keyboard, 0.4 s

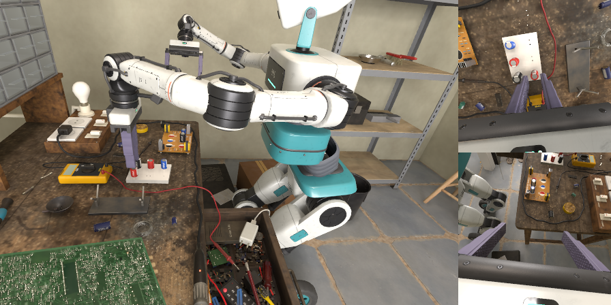R -173 319 1128, 4 79 -61, -100 0 -6, 128. L -238 419 620, 0 100 0, 8 0 -100, 27. Base. Camera 486, 5 51 86, 100 -9 0

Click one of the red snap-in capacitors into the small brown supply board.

L> f26
